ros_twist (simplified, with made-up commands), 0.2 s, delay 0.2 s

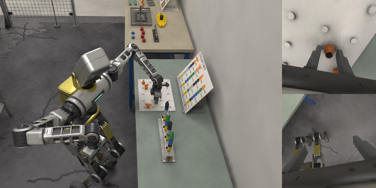R 334 -315 1094, 0 0 -100, 0 -100 0, 110. L 275 457 792, 0 1 -100, 66 -75 0, 36. Base. Camera 829 -810 2193, -34 63 -70, 86 50 3

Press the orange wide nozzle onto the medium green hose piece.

right_twist: {linear: {x: 0.000, y: 0.000, z: 0.000}, angular: {x: 0.00, y: 0.00, z: 0.00}}
right_gripper: {position: 0.110}
left_twist: {linear: {x: 0.000, y: 0.000, z: 0.000}, angular: {x: 0.00, y: 0.00, z: 0.00}}
left_gripper: {position: 0.000}
cmd_vel: {linear: {x: 0.000, y: 0.000}, angular: {z: 0.00}}
